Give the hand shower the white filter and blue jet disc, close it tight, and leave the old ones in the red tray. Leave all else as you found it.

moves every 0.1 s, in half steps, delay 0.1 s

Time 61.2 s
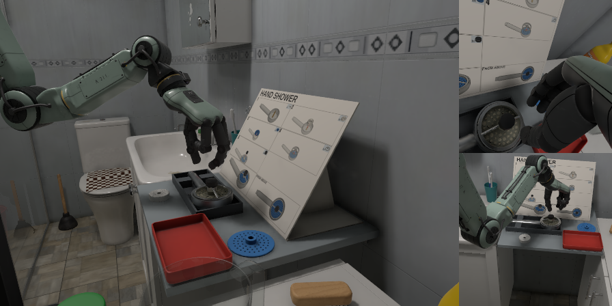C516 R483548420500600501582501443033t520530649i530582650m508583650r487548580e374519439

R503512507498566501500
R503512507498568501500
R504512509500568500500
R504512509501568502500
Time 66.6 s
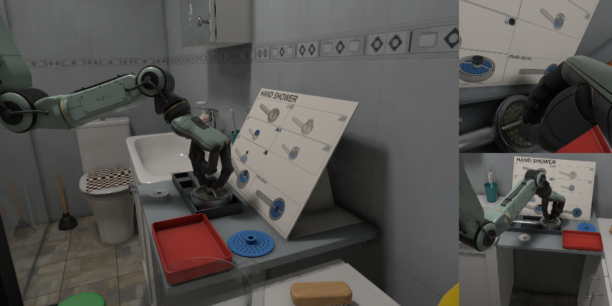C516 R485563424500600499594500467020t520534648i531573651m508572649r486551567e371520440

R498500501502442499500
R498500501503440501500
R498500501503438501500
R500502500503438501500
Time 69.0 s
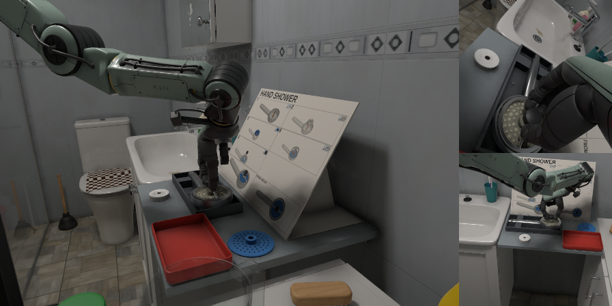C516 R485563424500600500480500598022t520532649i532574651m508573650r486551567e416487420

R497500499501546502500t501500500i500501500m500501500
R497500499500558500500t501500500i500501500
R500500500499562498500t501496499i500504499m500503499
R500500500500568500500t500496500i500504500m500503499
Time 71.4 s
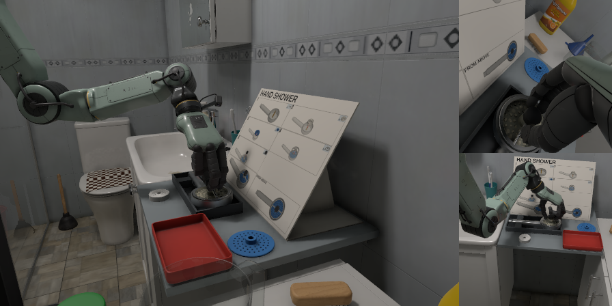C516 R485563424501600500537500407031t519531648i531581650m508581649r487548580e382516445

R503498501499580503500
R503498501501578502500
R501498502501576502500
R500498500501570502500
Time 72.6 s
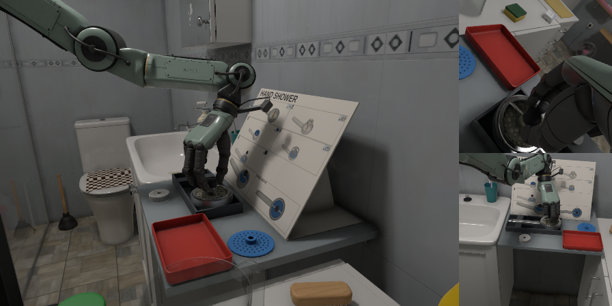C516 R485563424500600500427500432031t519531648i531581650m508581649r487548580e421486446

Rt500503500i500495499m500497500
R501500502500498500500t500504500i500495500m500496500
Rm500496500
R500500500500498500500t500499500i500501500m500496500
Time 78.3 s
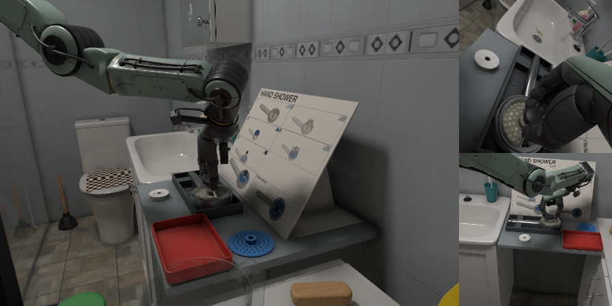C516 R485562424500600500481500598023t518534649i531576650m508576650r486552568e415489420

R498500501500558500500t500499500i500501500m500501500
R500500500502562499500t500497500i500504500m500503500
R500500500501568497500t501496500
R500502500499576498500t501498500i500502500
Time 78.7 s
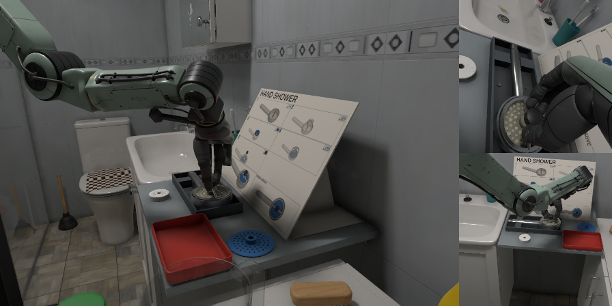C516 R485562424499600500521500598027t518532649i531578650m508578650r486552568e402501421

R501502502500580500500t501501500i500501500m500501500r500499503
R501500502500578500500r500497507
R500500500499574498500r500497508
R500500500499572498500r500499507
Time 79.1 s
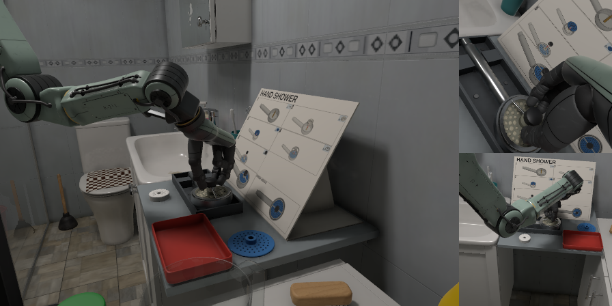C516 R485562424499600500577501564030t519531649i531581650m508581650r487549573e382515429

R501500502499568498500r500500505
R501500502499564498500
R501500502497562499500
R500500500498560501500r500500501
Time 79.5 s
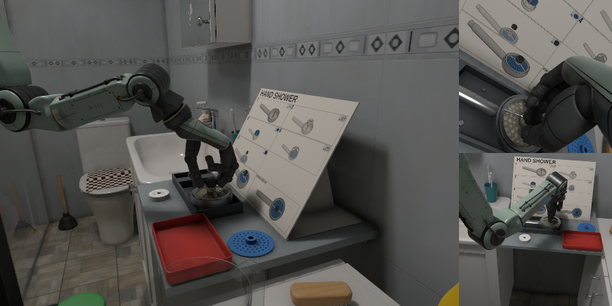C516 R485562424500600501597500524030t519531649i531581650m508581650r487549579e374519434

R500500500498560501500
R503500501497560499500
R501500502497560499500
R501500502498560501500
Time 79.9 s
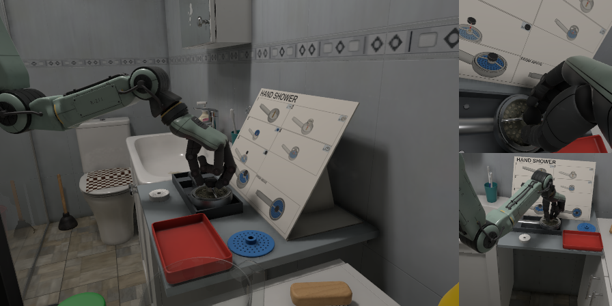C516 R485562424500600501597500477030t519531649i531581650m508581650r487549580e370520438

R503500501498562501500
R503500501498562501500
R501502502498564501500
R501500502498568501500
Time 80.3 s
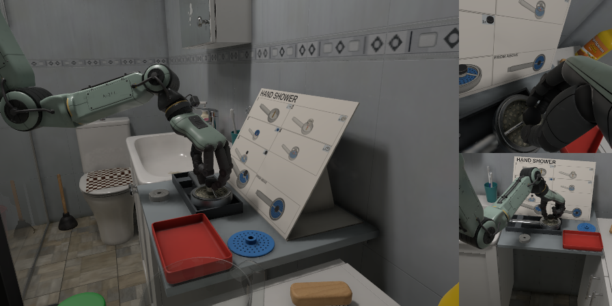C516 R485562424500600501576500435030t519531649i531581650m508581650r487549580e374520442

R501500502498570501500
R503500501499574503500
R503500501499578503500
R503498501499580503500
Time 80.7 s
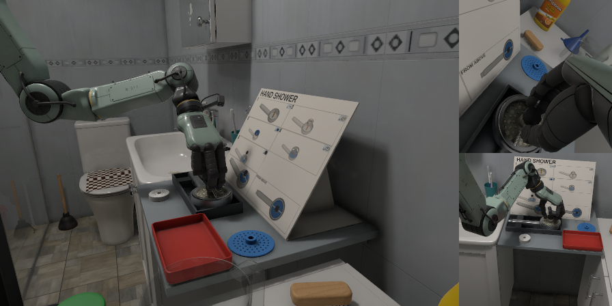C516 R485563424501600500532500405030t519531649i531581650m508581650r487549580e385515446

R500498500501578502500
R500498500501576502500
R500498500500570504500
R500498500501562504500
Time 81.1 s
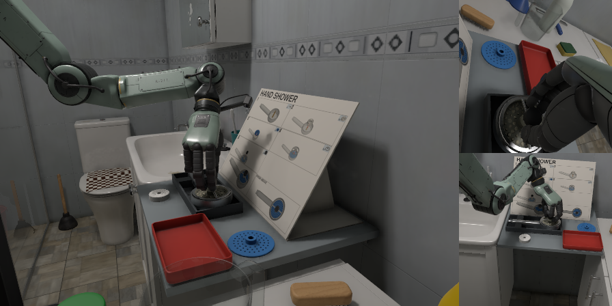C516 R485563424502600500472500404030t519531649i531581650m508581650r487549580e402504448

R500498500501556502500
R500498500501554502500
R501498502501542502500
R500498500
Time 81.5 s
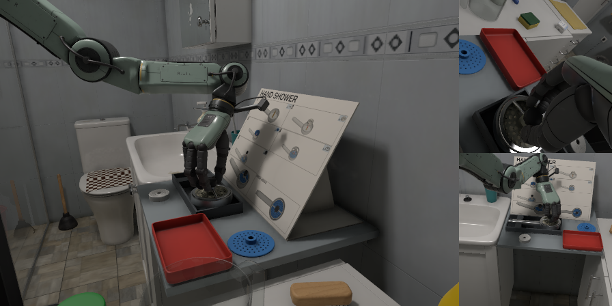C516 R485563424500600499433500426030t519531649i531581650m508581650r487549580e417490446

hold
R498498501502500499500
hold
hold
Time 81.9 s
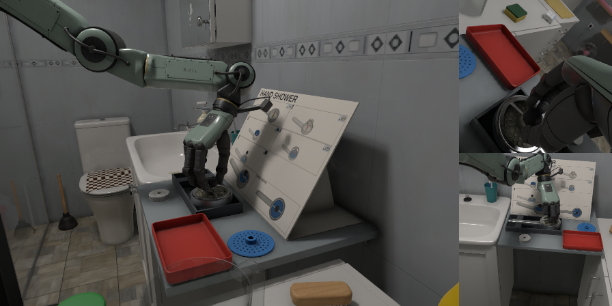C516 R485562424500600500427500432030t519531649i531581650m508581650r487549580e420487446

Rt500504500i500496500m500496500
Rt500505500i500494500m500494500
R500500500500498500500t500501500i500494500
Ri500494500m500494500
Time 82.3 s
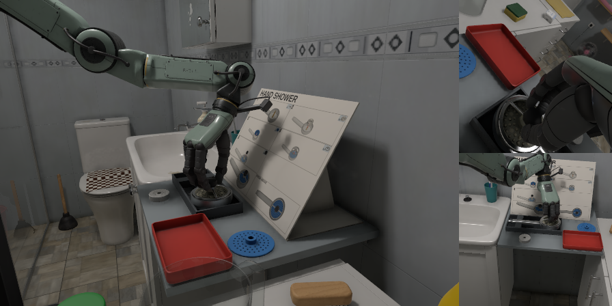C516 R485562424500600500427500431025t519533649i531577650m508577650r487549580e420487446

R500500500500496500500t501505499i500498499m500498499
R500500500500490500500t501510498i499497499m500498499r500500498
R500500500500480500500t501515496i499496498m499497497r500500496
R500500500500470500500m499495497
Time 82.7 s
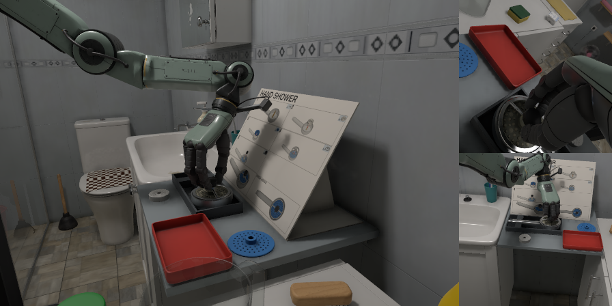C516 R485562424500600500430500428023t519533649i531575650m509575650r487549579e419488446

R500500500500454500500t501513497i499493498r500500496
R497500499500440500500r500500497
R498500501499434498500m500495499r500500497
R498500501499430498500t500512497r500501497
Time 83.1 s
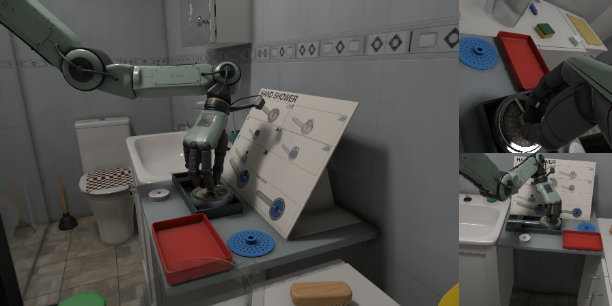C516 R485563424500600501458501409022t520535648i531576650m508575649r487549574e408499448

R498500501497424499500
R500500500499420498500t499512497i499492498r500501497
R500500500500420500500
R497500499500420500500m500495498r500501497
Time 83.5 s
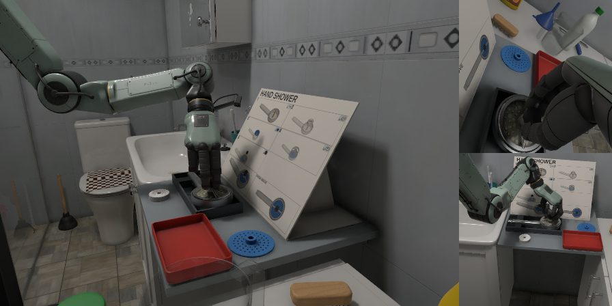C516 R485562424500600500514500401022t520535649i531576650m508575650r487550571e391512447

R500500500501424497500
R500500500501430497500
R500500500501434497500
R500500500501434497500
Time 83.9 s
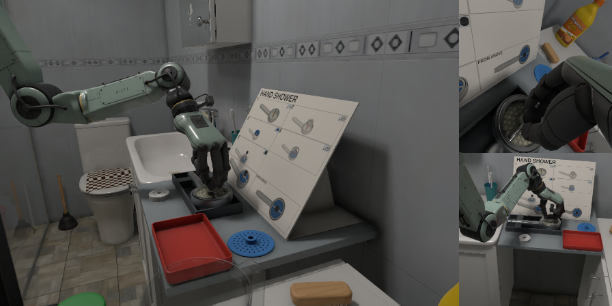C516 R485562424499600500566500424022t520535649i531576650m508575650r487551568e377518443

R500500500502436499500
R500500500502440499500
R500500500502440499500
R500500500502440499500
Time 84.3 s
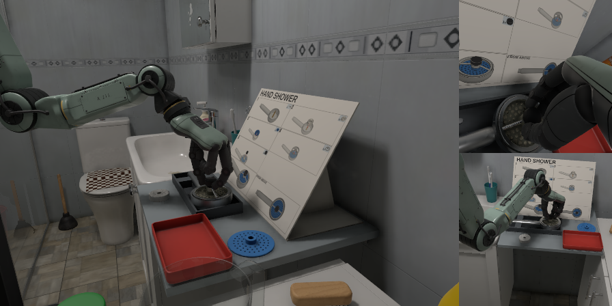C516 R485562424499600499593500464021t519535649i531576650m508575650r487551568e371520440

R500500500502440499500
R500500500502440499500
R500500500502438499500
R500500500503436501500
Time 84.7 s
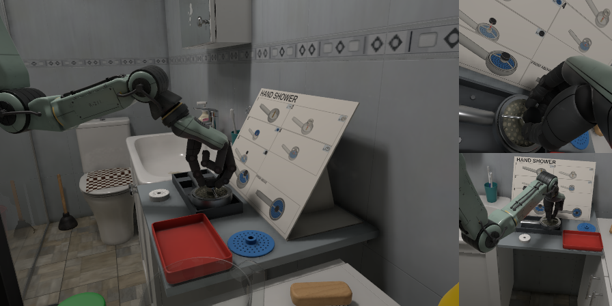C516 R485562424500600499599500515021t519535649i531576650m508575650r487551568e374519434

R500500500503436501500
R500500500503434501500
R500500500501428502500
R500500500501424502500
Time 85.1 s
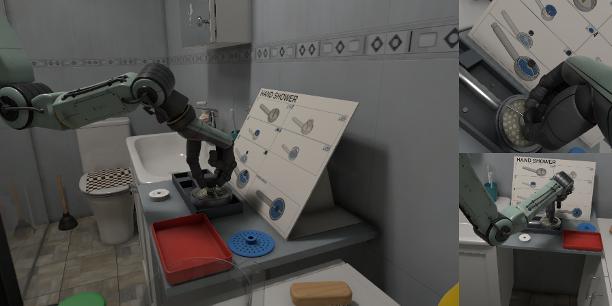C516 R485562424500600500583500556021t519535649i531576650m508575650r487551568e381516430

R500500500501424502500
R499500498501424502500
R497500499501424502500
R498500501501430502500
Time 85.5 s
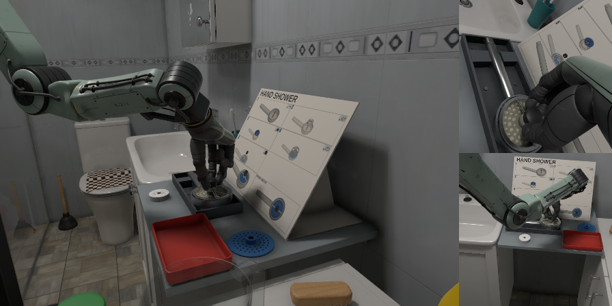C516 R485562424500600500538500592021t519535648i531576650m508575650r487551568e397506423

R500500500501440502500
R499500498500446500500
R500500500500448500500
R498500501498464501500
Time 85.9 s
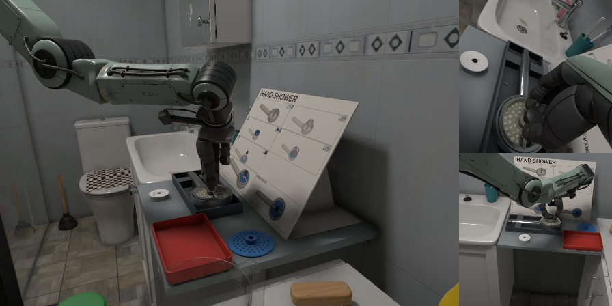C516 R485563424500600500491500600021t519535648i531575650m508575650r487551568e412492420

R497500499498484501500
hold
hold
R500500500500504500500t500508499i499495499m500497499r500501500
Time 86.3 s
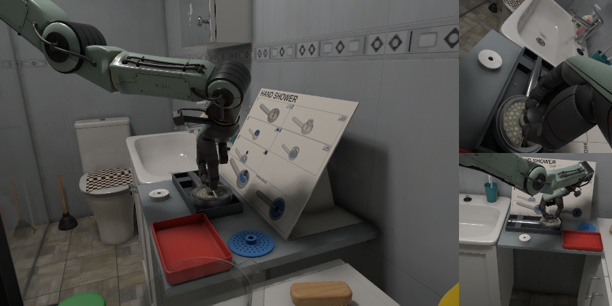C516 R485562424500600500473500596021t518535648i531575650m508575650r487551568e417486420

R500500500500508500500t500502500i500499500m500499500r500501500
R500500500500520500500t500500499i500501500m500501500r500499500
R500500500500532500500t500500499r500499500
R497500499500546500500t501500500i500501500m500501500
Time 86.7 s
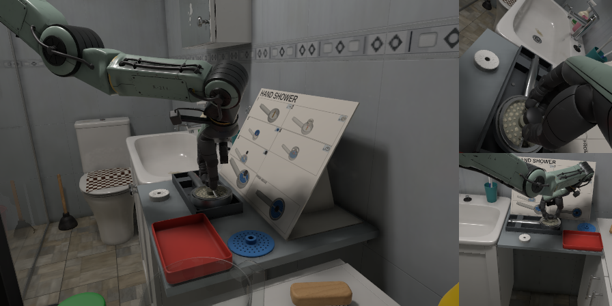C516 R485562424500600500481500598024t518533649i531576651m508576650r487551568e415489420

R497500499500558500500t501500500i500501500
R500500500500562500500t501497500i500504500m500503500
R500500500500568500500m500503499
R500500500499576498500t500498500m500503499r500500501
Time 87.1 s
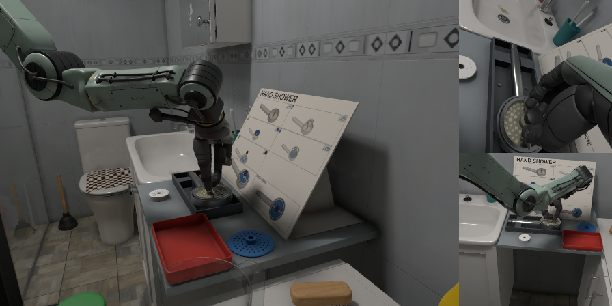C516 R485562424499600500521500598027t518532648i531578650m508578650r487550568e402501421

R500502500499580498500t501500500i500502500r500499506
R500500500501578497500r500497507
R501500502499574498500i499500499r500498508
R501500502499572498500r500500506
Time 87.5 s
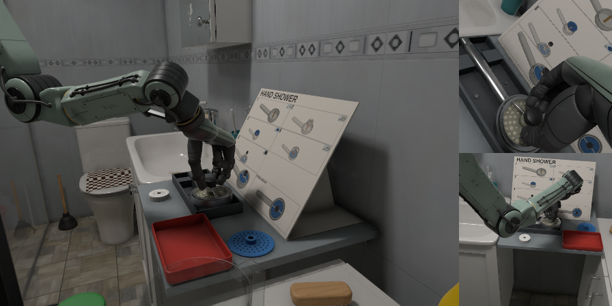C516 R485562424499600500572500569032t519531648i531581650m508581649r487549573e386513427

R500500500499568498500
R500500500499564498500
R501500502497562499500r500500501
R501500502498560501500
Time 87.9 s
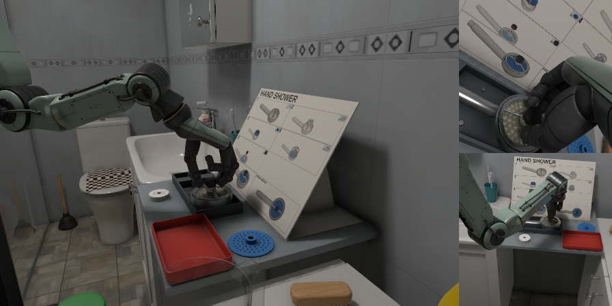C516 R484562424500600501597500524031t519531648i530581649m508581649r487549579e374519434

R501500502498560501500
R502500499497560499500
R500502500497560499500
R501500502498560501500
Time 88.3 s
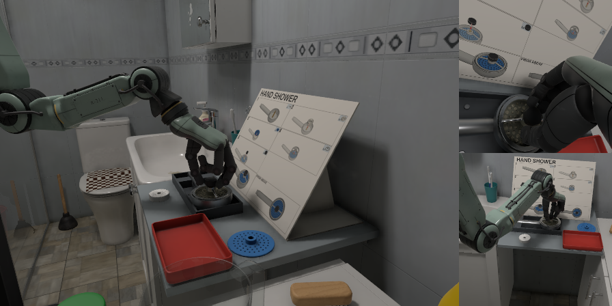C516 R484562424500600501597500477031t519531648i530581649m508581649r487549579e370520438

R501500502498560501500
R503500501498562501500
R503500501498566501500
R501500502498568501500
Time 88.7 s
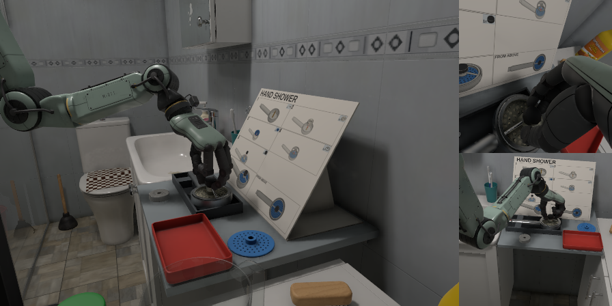C516 R484562424500600501576500435031t519531648i530581649m508581649r487549579e373520442

R501500502498570501500
R501500502499574503500
R503500501499578503500
R503500501499578503500
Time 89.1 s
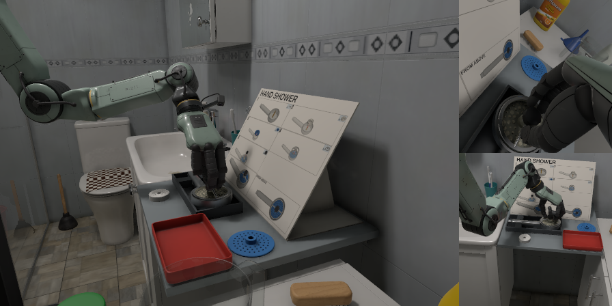C516 R484563424501600500532500405031t519531648i530581649m508581649r487549579e385515446

R500498500501578502500
R500498500501576502500
R500496500500572504500
R500496500501564504500
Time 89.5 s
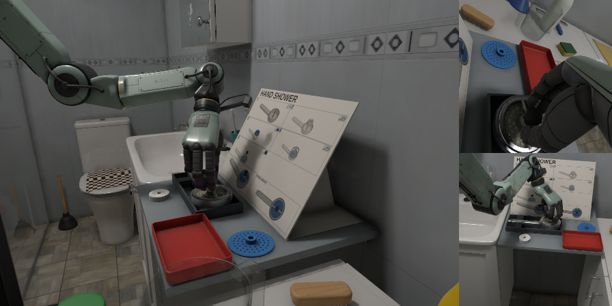C516 R485563424502600500473500404031t519531648i530581649m508581649r487549579e402504448

R500498500501558502500
R500500500501554502500
R500498500501540502500
R500496500
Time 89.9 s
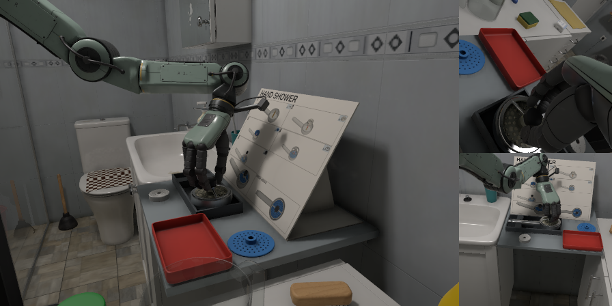C516 R485563424500600499433500426031t519531648i530581649m508581649r487549579e417490446

hold
hold
Ri500501500
Rt500503500i500498500m500497500
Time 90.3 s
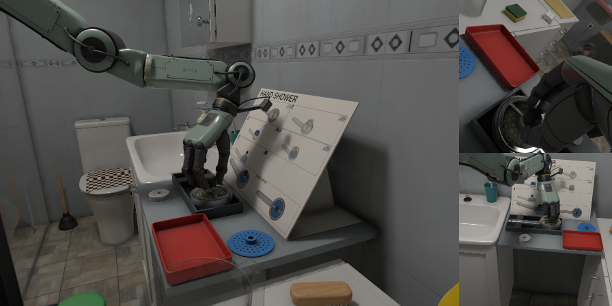C516 R484562424500600500427500431031t519531648i530581649m508581649r487549579e420487446

Rt500504500i500497500m500496500
Rt500504500m500496500
R500500500500498500500t500499500i500497500m500496500
R500500500500494500500i500497500m500496500
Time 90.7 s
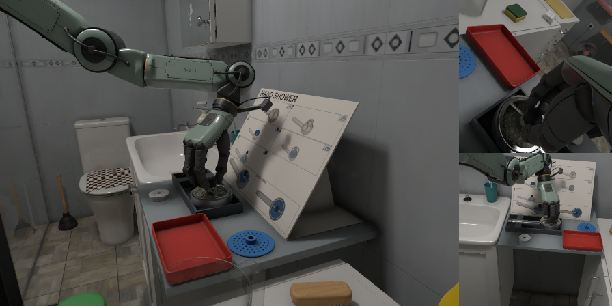C516 R485562424500600500427500431026t519533649i530578649m508578649r487549579e420487446

R497500499500492500500i500497500m500496500
R500500500500482500500i500496500m500501500
R500500500500468500500
R500500500500454500500t500501500i500501500m501500500
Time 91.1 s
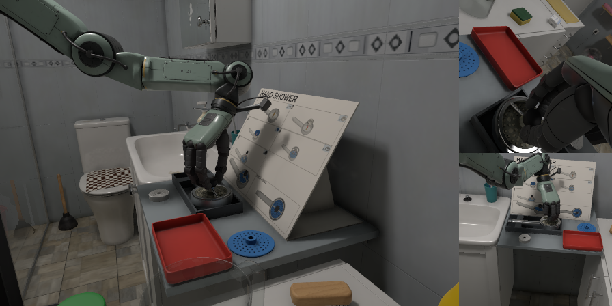C516 R485562424500600500433500425025t519531649i530575650m508574650r487549579e418490446

R498502501500440500500t500506499i500500499m500497499r500500499
R498500501499434498500t501510498i500497499m500495499r500500497
R498500501499430498500t501512497i499495499m499494498r500500496
R500500500500424500500i499494499
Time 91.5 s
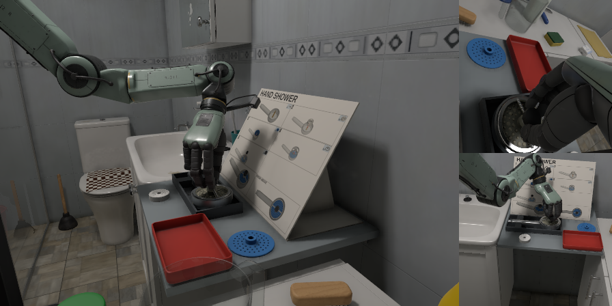C516 R485562424500600500470500405023t520533648i531576649m508574649r487549578e404503448

R500500500500420500500i499493498r500500497
R497500499499420498500t499510498r500500497
R497500499499422498500r500500497
R498500501501424497500r500501497
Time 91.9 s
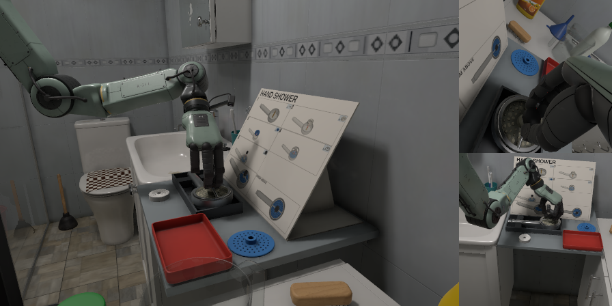C516 R485562424499600500529500404022t521534648i531575650m508573649r487549574e387514446

R501502502501430497500
R500502500501434497500r500501497
R498500501502434499500
R498500501502438499500t499510497r500501497
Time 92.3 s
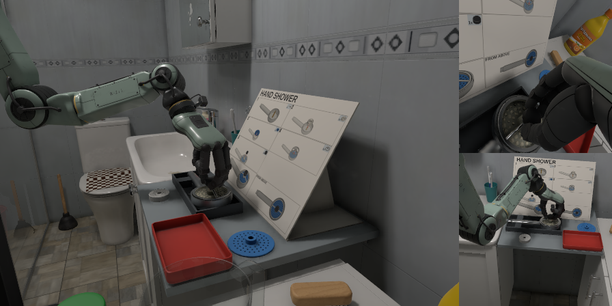C516 R485562424500600499575500433021t520534648i531575650m507573649r487550570e374519442

R499502503502440499500
R499502503502440499500
R498500501502440499500
R498500501503440501500
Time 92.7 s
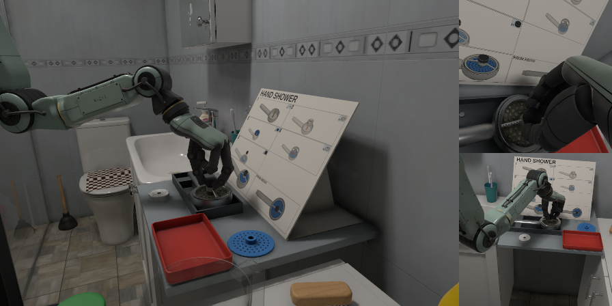C516 R485562424500600499597500475021t520534648i531575650m507574649r487551567e370521439

R498502501503440501500
R498502501503438501500
R498500501503436501500
R498502501503436501500
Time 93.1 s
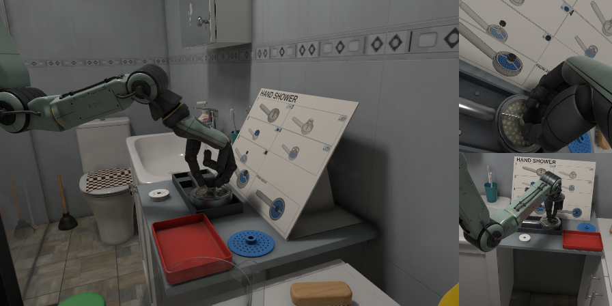C516 R485562424500600499598500521021t519534648i531575650m507574649r487551567e374519434

R498500501503434501500
R498500501501428504500
R499502498501424504500
R497500499503422501500
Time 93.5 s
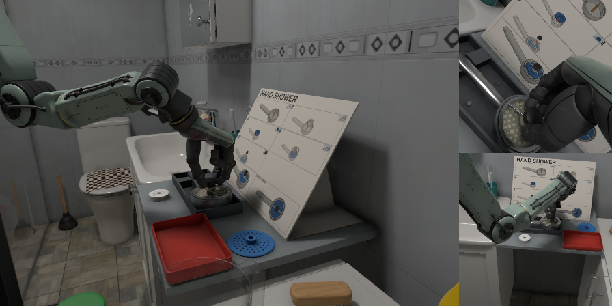C516 R485562424501600499574500567021t519534648i531575650m507574649r487551567e384514428

R497500499503422501500
R497500499501424504500
R497500499500432504500
R497500499501440502500
